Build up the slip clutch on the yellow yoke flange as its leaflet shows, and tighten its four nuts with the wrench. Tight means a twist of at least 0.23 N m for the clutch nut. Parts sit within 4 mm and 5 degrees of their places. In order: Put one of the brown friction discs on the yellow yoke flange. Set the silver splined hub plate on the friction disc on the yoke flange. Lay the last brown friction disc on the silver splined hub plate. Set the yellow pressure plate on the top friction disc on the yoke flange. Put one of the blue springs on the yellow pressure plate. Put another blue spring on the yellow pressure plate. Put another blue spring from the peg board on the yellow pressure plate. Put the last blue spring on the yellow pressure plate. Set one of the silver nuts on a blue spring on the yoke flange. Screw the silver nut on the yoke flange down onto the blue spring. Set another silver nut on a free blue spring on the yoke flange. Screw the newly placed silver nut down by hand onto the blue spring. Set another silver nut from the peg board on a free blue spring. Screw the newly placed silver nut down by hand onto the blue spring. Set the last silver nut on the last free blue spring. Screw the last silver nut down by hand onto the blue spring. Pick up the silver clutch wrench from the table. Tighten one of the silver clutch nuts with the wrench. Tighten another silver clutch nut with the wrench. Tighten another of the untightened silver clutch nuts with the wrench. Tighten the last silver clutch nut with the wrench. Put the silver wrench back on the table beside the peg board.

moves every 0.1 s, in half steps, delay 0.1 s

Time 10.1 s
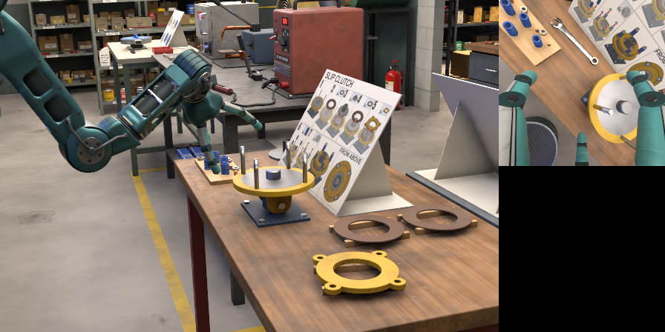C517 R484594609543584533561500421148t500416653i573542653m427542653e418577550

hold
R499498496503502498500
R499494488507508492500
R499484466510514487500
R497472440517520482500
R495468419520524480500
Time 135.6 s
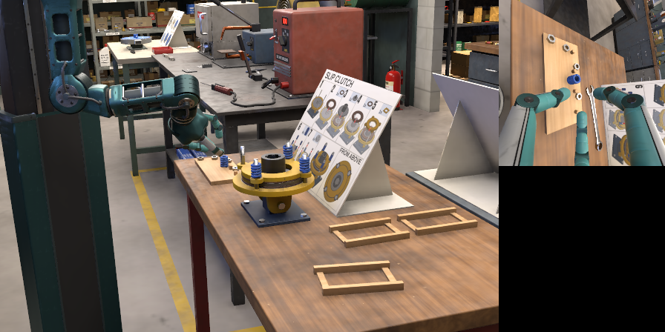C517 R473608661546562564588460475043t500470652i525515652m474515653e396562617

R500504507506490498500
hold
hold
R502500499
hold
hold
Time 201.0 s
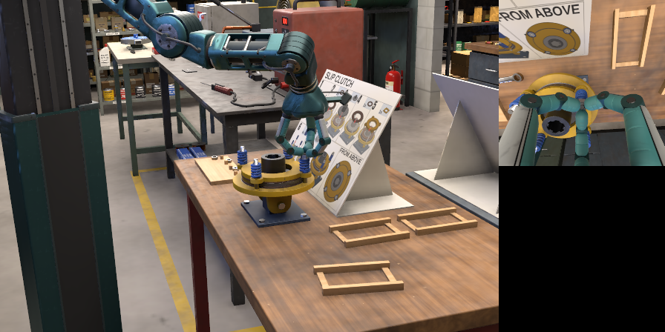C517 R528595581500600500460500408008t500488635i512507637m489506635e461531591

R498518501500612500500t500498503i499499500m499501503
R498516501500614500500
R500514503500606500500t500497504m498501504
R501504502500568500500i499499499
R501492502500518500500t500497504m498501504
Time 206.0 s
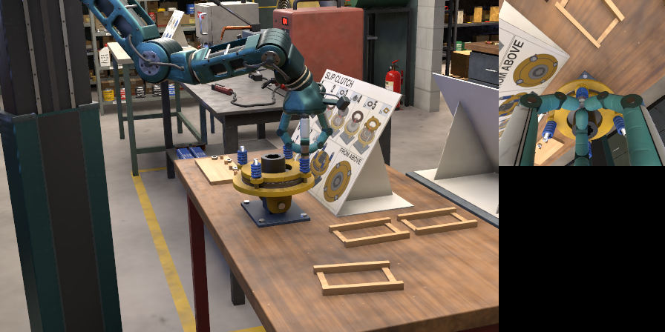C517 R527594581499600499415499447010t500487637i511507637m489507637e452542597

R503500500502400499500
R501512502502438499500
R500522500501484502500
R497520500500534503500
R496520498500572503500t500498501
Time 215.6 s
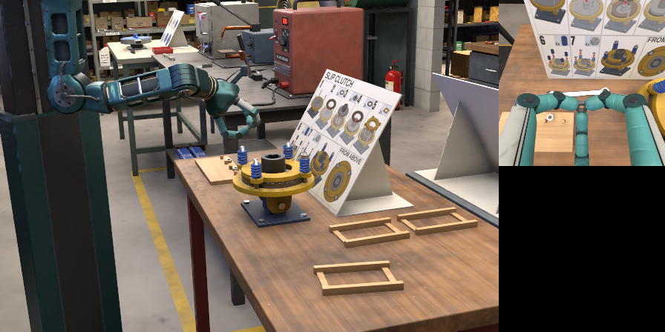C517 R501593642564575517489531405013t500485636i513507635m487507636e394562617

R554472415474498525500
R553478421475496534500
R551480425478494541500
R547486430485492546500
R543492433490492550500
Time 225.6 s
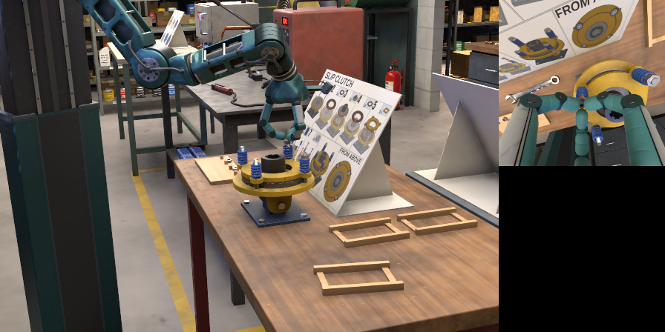C517 R520592608500600500450500413009t500487636i511506636m489506636e448547607

R502504499500430500500
R500514500500460500500
R500520503500500500500
R498518501501554502500
R498518501501596502500t500499502
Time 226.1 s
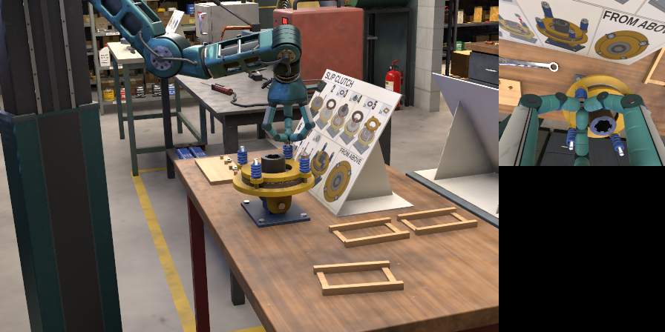C517 R520594607501600500492500400008t500488635i511506635m489506635e455541605

R498518501500610503500
R498516501501614502500t500498503i501501502m499501503
R498516501500614500500
R500512503500600500500i502501503
R500500503500558500500t500497504m498501503
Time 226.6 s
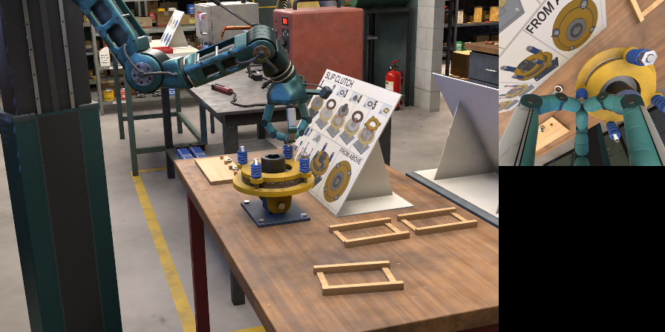C517 R520594607500600500414500449007t500489635i510506635m490506635e442551610

R500492503500506500500i502501503m498501503
R501494502500450500500t500497503m498501502
R502496499500408500500i500500499m500500499
R499498498500392500500t500500499
R500498500502390499500
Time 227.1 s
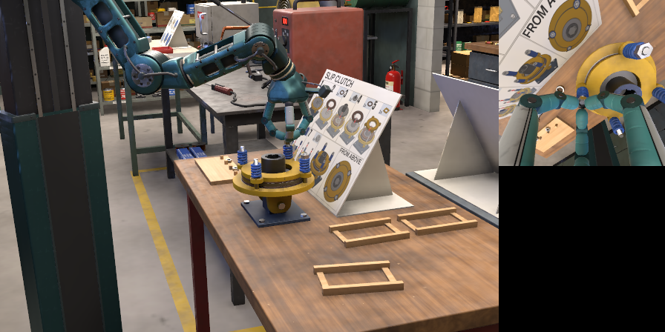C517 R520593608499600499421499439012t500485639i512507638m488507638e443550609

R502498499502390499500t500502498
R503502500500402500500
R503516500501444502500
R500522500501496502500
R499518498500554500500i500500501m500500501
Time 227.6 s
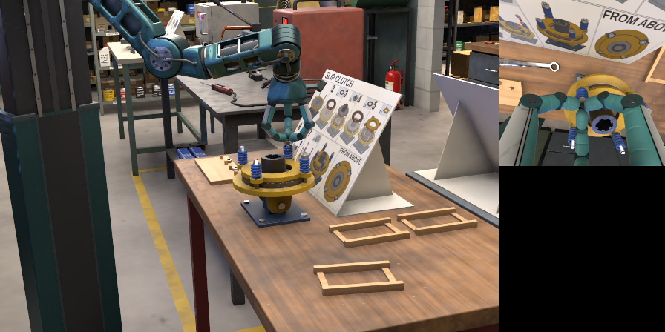C517 R520593608500600500495500400009t500488636i511506636m489506636e455541605

R498518497498596501500
R499518498501612502500t500498502
R498516501501614502500
R498516501500614500500t500498503i502501503m499501503
R498512501500600500500t500497503
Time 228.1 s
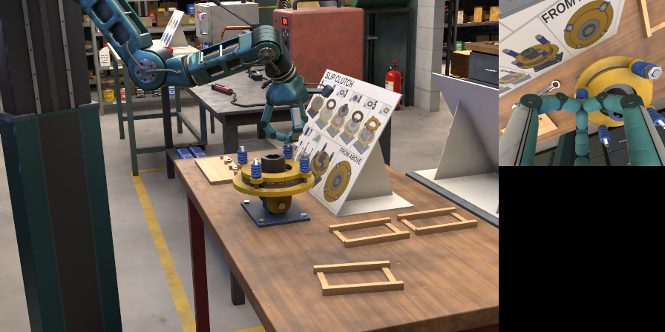C517 R520594607500600500426500432007t500489635i510506635m490506635e445549608

R498500501500558500500t500497504m498501504
R500492503500508500500
R501492502500450500500i502501502
R502496499499408498500i501500500
R500498497500392497500t500501499i500500499m500500499
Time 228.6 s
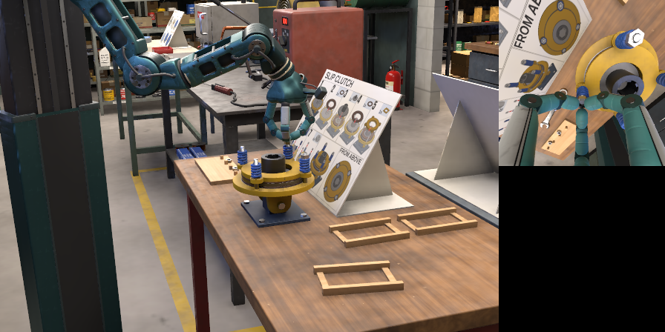C517 R520593608499600500410499456011t500486638i512507638m488507638e442551611

R502498499502388499500t500501498m501500498
R502498499500390500500
R503504500500404500500
R503516500501444502500
R502522499501496502500
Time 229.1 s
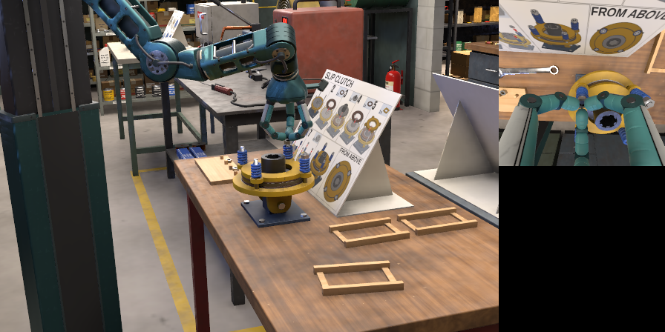C517 R520593608501600499487500401010t500487637i512507637m489506637e454542605

R499518498500554500500t500500501i500500501
R499518498498594501500
R499518498500612503500
R497516500501616502500t500499503m499501503
R497516500500614500500t500498503i502501503
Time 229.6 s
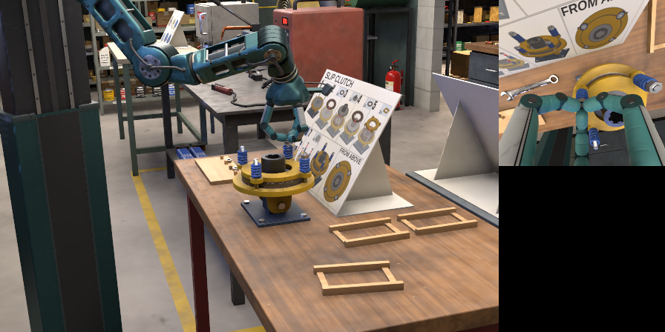C517 R520594608500600500442499419007t500489635i510506635m490506635e447547607

R498512501500600500500
R498500501499558498500t500497503m498501503
R498492501499506498500t500497503i503502503m498501503
R501492502500450500500t500497503m498501502
R502496499500408500500t500499501i501500500m499500500
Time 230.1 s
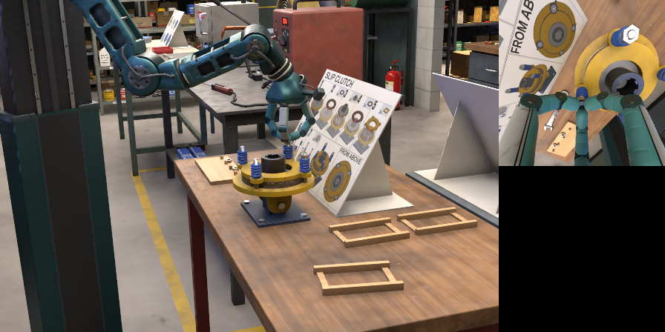C517 R520593608500600500405499468010t500487637i511507637m489506637e440552611

R502498499502392499500t500501499i499499499m500500499
R502498499502390499500
R502498499500390500500m501500499
R502504499500402500500t500501499
R503516500502444499500
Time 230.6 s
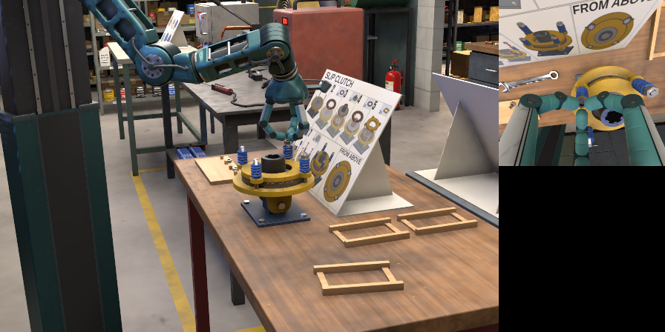C517 R520593608500600499471499404010t500487637i511507637m488507637e451544606

R500522500500496500500
R499518498500554503500
R497518500500596503500
R497518500501612502500t500498502
R497516500500614500500i502501502m499501502
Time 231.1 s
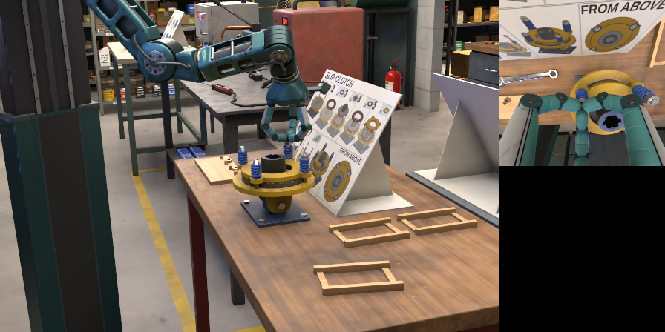C517 R520594608500600499460500408007t500488635i510506635m490506635e450545606

R498516501500614500500t500498503m499501503
R498512501500600500500i503502503
R498502501500558500500t500497503
R498494501t500497503i503502503m498501503
R501494502t500497503
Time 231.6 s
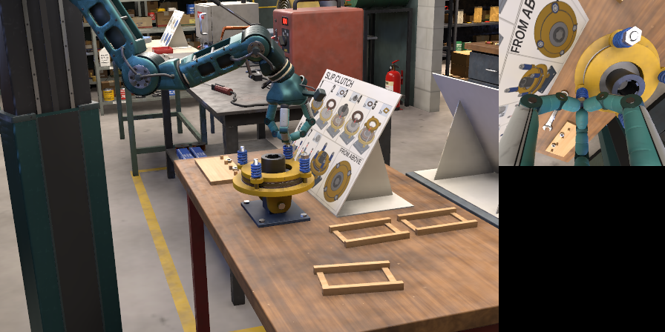C517 R520594607500600500404500471008t500488636i511506636m490506636e440552611

R503494500500502497500i501500501
Rt500500501i499499499m500500499
Rt500501499
Rt500502498
hold
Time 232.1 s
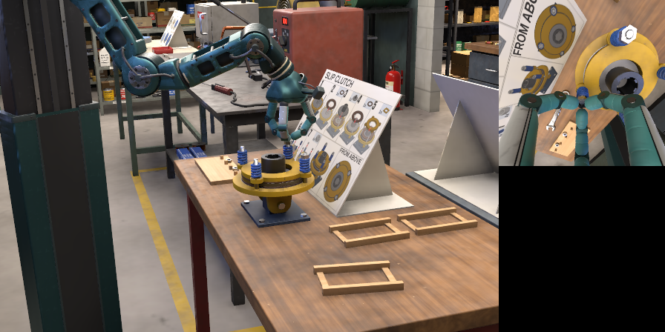C517 R520592608500600500404500473011t500486638i512507637m489507637e440552612

hold
R500500500498454501500
R498500501498408501500
R502500499500390500500
R500500497503388500500
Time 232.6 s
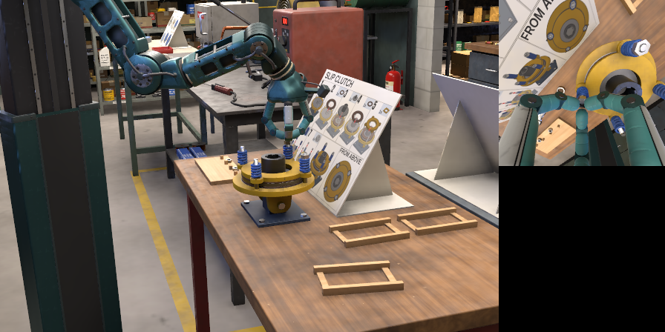C517 R520593608500600499418499443010t500487637i512507637m489506637e443550610

R502500499503390500500
R503502500500398500500
R500512500500436500500
R500520500501484502500
R497520500501542502500
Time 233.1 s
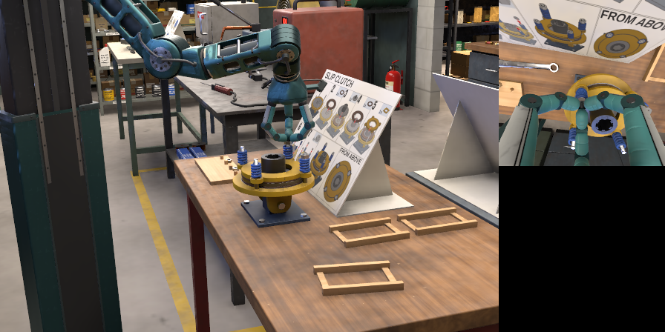C517 R520594608501600500494500400009t500488636i511506636m489506636e455541605

R497518500500588500500
R497518500500610503500
R497516500501614502500t500498502
R498516501500614500500t500498503m499501503
R498514501500606500500i502501503
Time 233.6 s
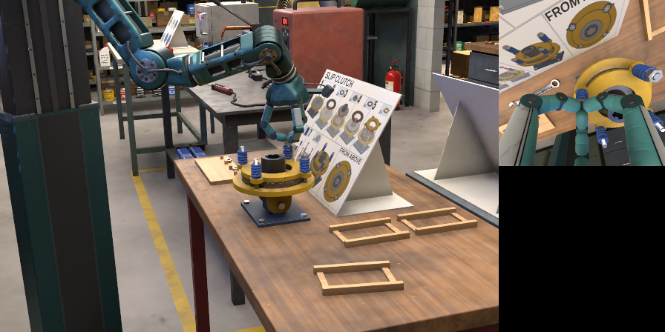C517 R520594607500600500429500429007t500488635i510506635m490506635e445549608

R498502501500568500500
R500492503500518500500t500497504m498501504
R501492502500460500500
R502496499500414500500m499501500
R500498497500394500500t500501499i500500499m500500498
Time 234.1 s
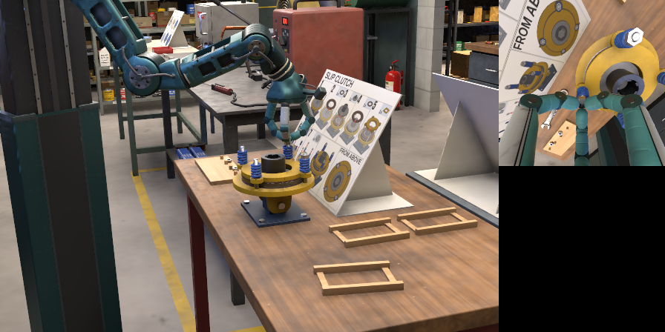C517 R520593608499600500409499459011t500486638i512507638m488507638e441552611

R502498499502390499500t500501498
R502498499502388499500t500502498
R502502499500396500500
R503512500500436500500
R501522502501486502500
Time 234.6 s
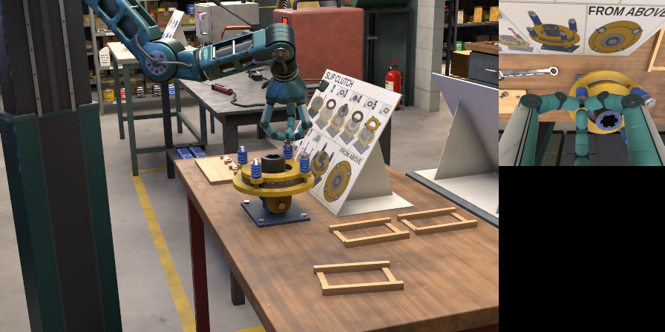C517 R520593607500600499486499401010t500487637i512507637m489507636e453543605

R497520500501544502500
R496518498500588500500i500500501
R497518500498610501500t500498502m500500502
R497516500500614503500i501501503
R498516501501614502500t500497503m499501503
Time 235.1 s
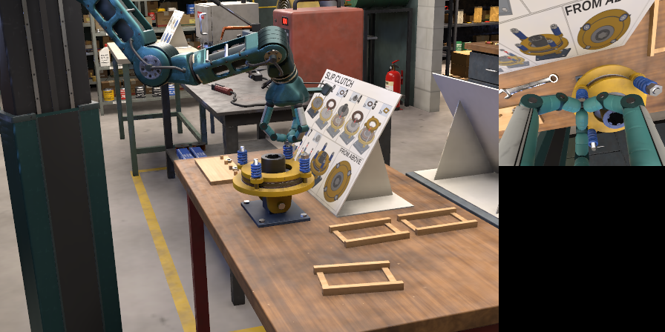C517 R520594608500600499445500416007t500489634i510506635m490506635e447547607

R498514501500606500500
R498502501500568497500t500496504m498501504
R500492503500520500500i502501504
R501492502500460500500t500497503i502501503
R503496500500414500500t500499501i501500500
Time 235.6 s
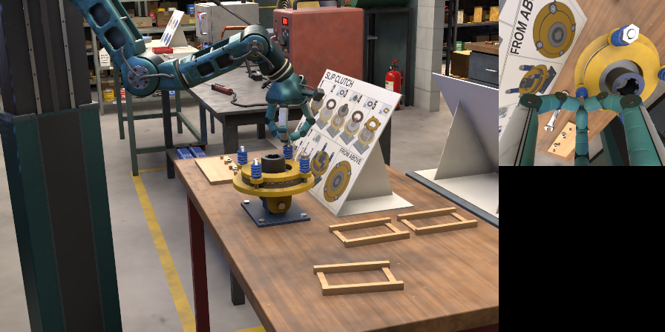C517 R520593608499600500404499470010t500486637i511506637m489506638e440552612

R500498497500394500500t500501499m500500499
R500498497502388499500t500502498i500500498m501500498
R502498499502388499500
R503502500502398499500
R503512500500436500500
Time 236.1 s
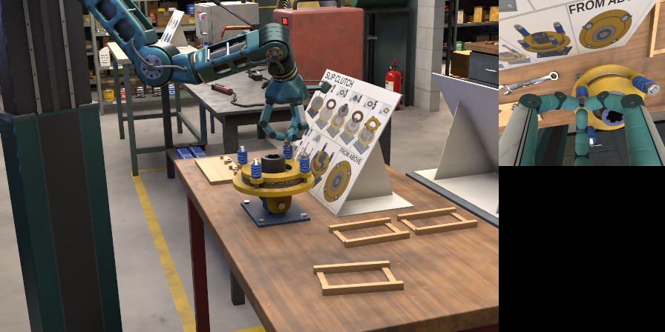C517 R520593608500600500467500406010t500487637i511507637m489506637e451545606

R502522499500484500500
R499520498500542500500
R499518498500590500500i500500501
R499516498500610503500t500499502
R498516501501614502500i501500503m499501503
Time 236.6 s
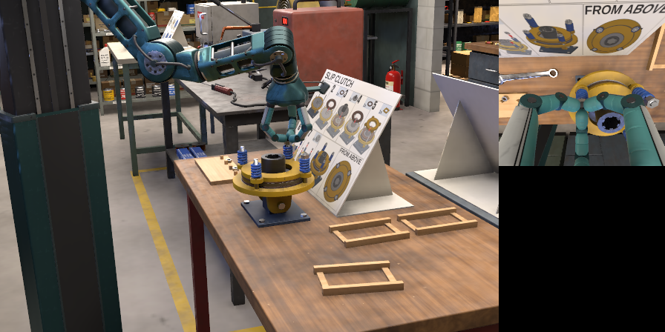C517 R520594608501600500464500407007t500488635i510506635m490506635e450545606

R498516501500614500500t500498503
R498514501500606500500
R498504501500566500500t500498503i502501503m498501503
R500492503500518500500t500497503m498501503
R501492502500460500500t500498503i503501503m498501503
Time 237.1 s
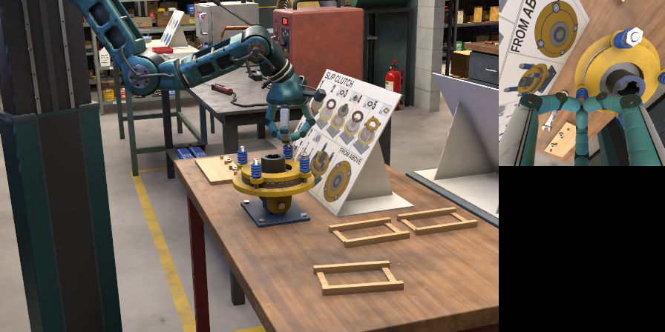C517 R520594607500600500405500470007t500488636i510506636m490506636e440552611

R502496499500414500500t500499501i501501500m499500500
R500498497500394500500t500501499i500500499m500500499
R502498499502390499500
R502498499502390499500
R503500500502396499500
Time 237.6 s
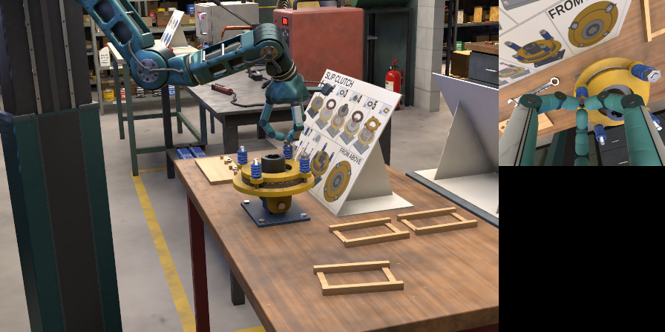C517 R520593608499600499448499414010t500487637i512507637m488507637e448547607

R503512500500436500500
R502522499500484500500
R497520500500542500500
R497518500500590500500
R497516500501610502500m500500502
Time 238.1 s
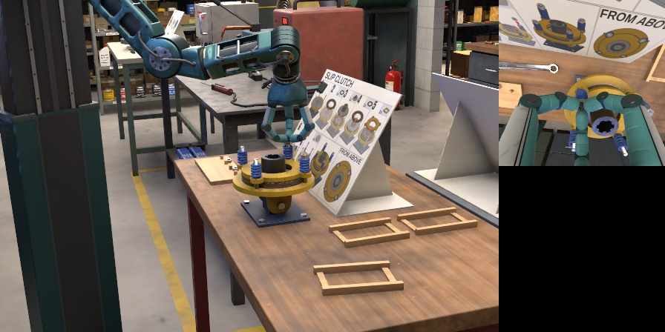C517 R521594608501600500482500402009t500487637i511506635m489506635e453543605

R497516500501614502500t500501500
R498516501501614502500i501501503m499501503
R498514501500606500500
R498504501500568500500m499501504
R498494501i502501504
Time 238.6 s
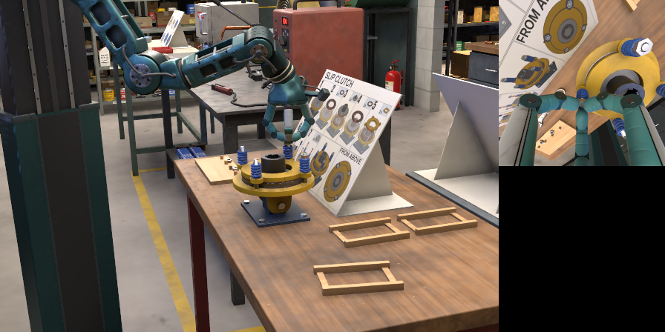C517 R520594607500600500408500462008t500487637i510506635m490506635e441551611

R498492501t500502499m498501503
R500494500499502498500
Ri501501500m499500500
Rt500499500i500500499m500500499
Rt500499500i499500498m501500498
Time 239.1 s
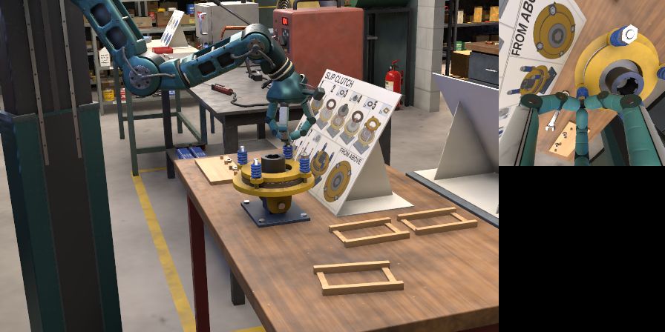C517 R520593608500600500404500473010t500488636i512507639m488507638e440552612

hold
hold
hold
R498500501500454500500
R498500501500408500500
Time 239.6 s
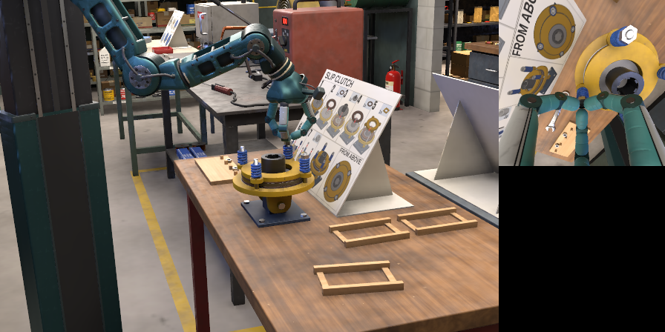C517 R520593608500600500404500473009t500487636i511506637m489506636e440552612

R502498499500390500500
R503500498501388502500
R502500499501388502500
R500502500503396500500
R500512500503436500500
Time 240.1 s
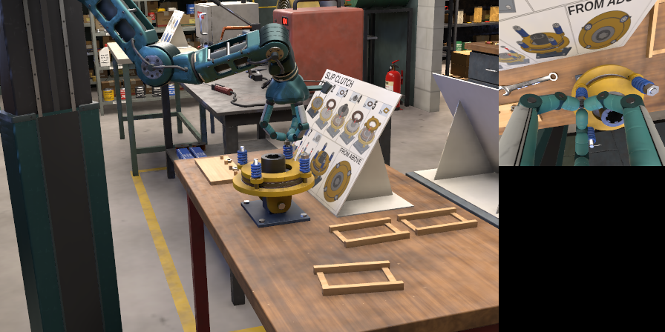C517 R520593608500600499467499406009t500487636i511506637m489506636e451545606

R500522500500486500500
R497518500500544500500
R497518500501588502500
R499518498500608503500t500499502
R500516500500614503500m499501503
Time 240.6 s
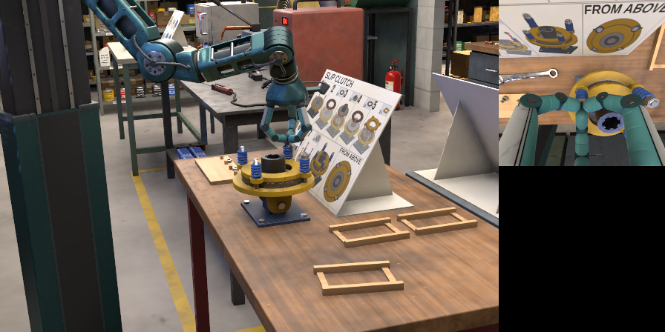C517 R520594608501600500464500407007t500488635i510506635m490506635e450545606

R498516501500614500500t500498503i502501503
R498514501502606499500m498501503
R498502501502568499500t500498504i503502504m498501504
R500492503500518500500t500497504
R501492502498460501500m498501503
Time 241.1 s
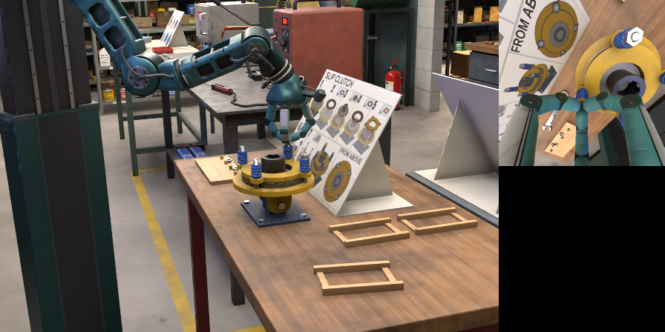C517 R520594607500600500404500471008t500488636i510506636m489506636e440552611

R502496499500414500500i501501500m499500500
R502498499500394500500t500501499i499500498m500500498
R500498500500388500500t500501498
R502498499502388499500i499499499m501500499
R502502499502396499500t500501499
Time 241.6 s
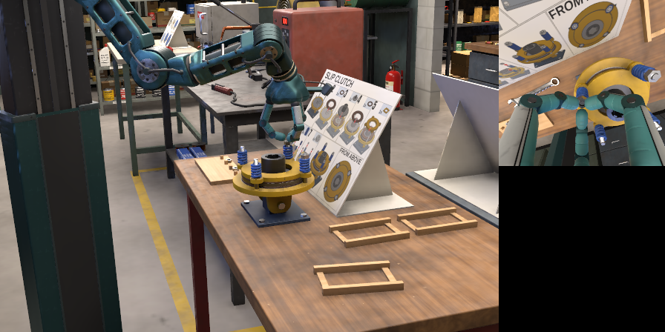C517 R520593608499600499448499414011t500486638i512507637m488507637e448547607

R502512499500436500500
R501522502501486502500
R500520500501544502500
R497518500500588500500
R497518500498610501500t500498502
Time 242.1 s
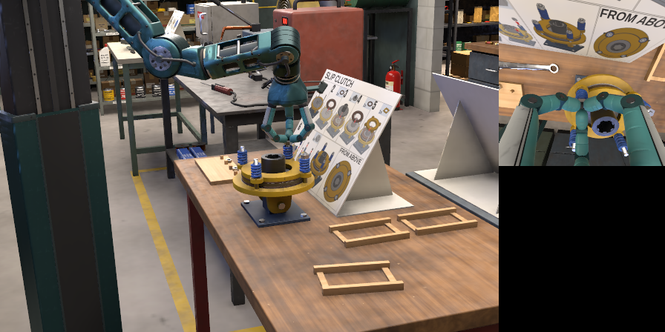C517 R521594608501600500482500402007t500488635i510506635m489506635e453542605

R498516501500614503500
R498516501501614502500m498501503
R498514501502606499500t500497503i502501503
R498502501499568498500
R500492503500518500500t500497504m498501504
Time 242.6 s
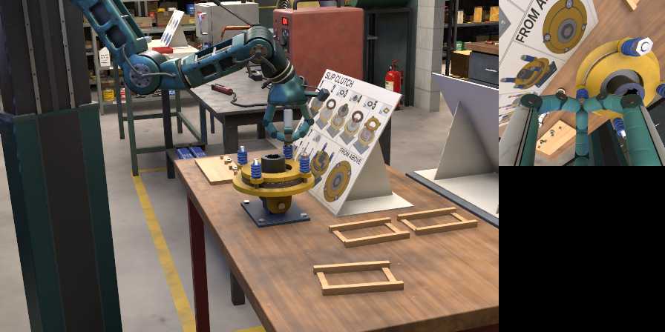C517 R520594607500600500407500462006t500489635i510506635m490506635e441552611

R501492502500460500500t500497503i502501503m498501503
R502496499500414500500t500499501i501501500m499500500
R500498497500394500500t500501499i500500499m501500498
R502498499502390499500t500502498
R502498499502390499500
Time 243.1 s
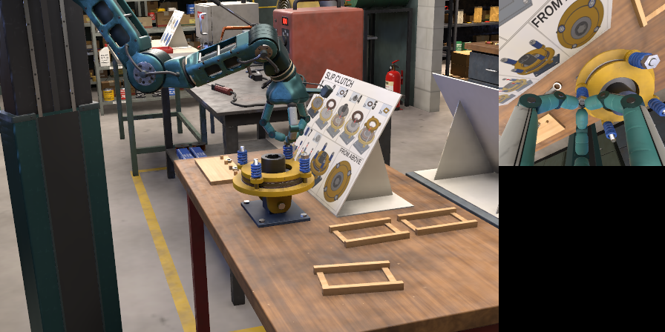C517 R520593608499600499432499427011t500485638i512507637m488507638e445549608

R503500500500396500500
R503512500500436500500
R502522499500484500500
R499520498500542500500
R498518497500590500500i500500501
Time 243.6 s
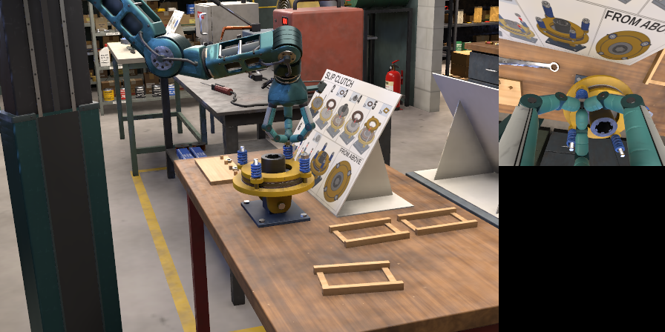C517 R521594608501600500494500400008t500488635i511506636m489506635e455541605

R497518500501610502500t500499502
R498516501501614502500t500498503m499501503
R498516501501614502500i502501503
R498514501500606500500
R498502501500568500500t500497504m498501504
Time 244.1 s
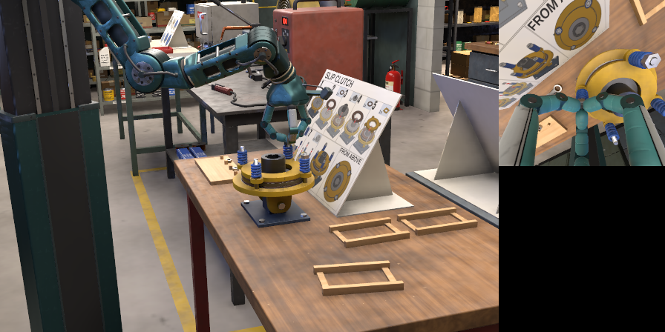C517 R520594607500600500416500446006t500489635i510506635m490506635e443550610

R500492503500518500500
R501492502500460500500t500497503i502501503m498501503
R502496499499414498500i501500500m499501501
R500498497499394498500t500501499i500500499m500500499
R502498499500390500500t500502498m501500498
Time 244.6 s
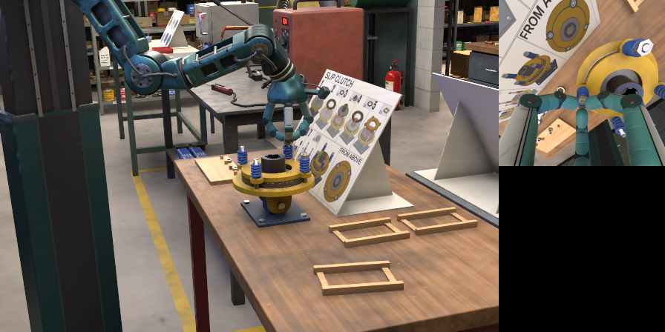C517 R520593608499600500418499442012t500485639i512507638m488507639e443551609

R502498499500390500500i499500499
R503502500503398500500
R503514500503436500500
R502522499500484500500
R499518498498542501500
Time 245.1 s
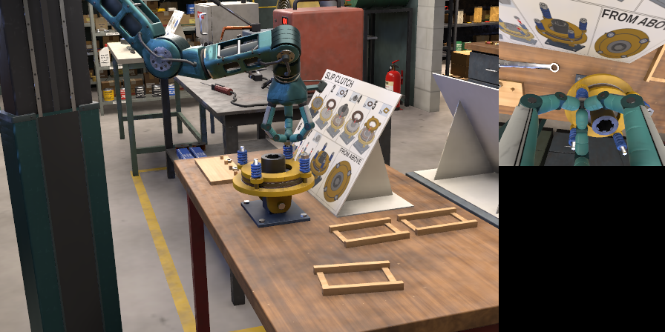C517 R520594608500600500494500400009t500487637i511506636m489506636e455541605

R499516498498588501500
R499516498501610502500i501501502
R497516500501614502500m499501503
R497516500500614500500i502501503
R498514501500606500500t500501500
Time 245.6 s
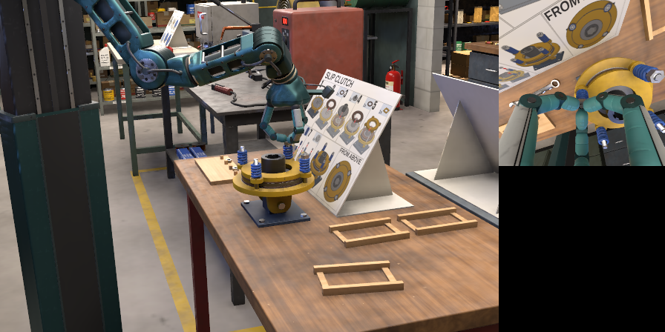C517 R520594608500600500429500429008t500487637i510506635m490506635e445549608

R498504501499568498500i502501504m498501504
R498494501499526498500i503502504
R498492501
Rm498501502
R500496500i501500500m500500499
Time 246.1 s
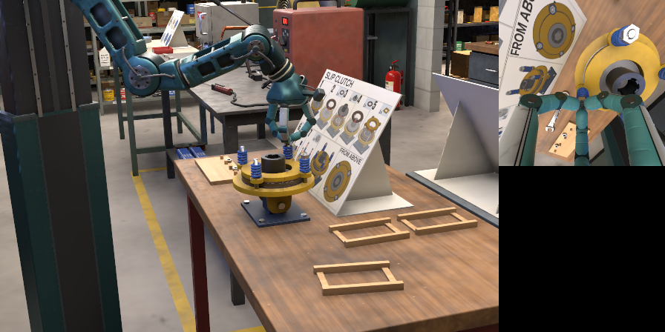C517 R520594608500600500404500473010t500487637i512507638m488507638e440552612

Ri499499499
Ri499499498
hold
hold
hold
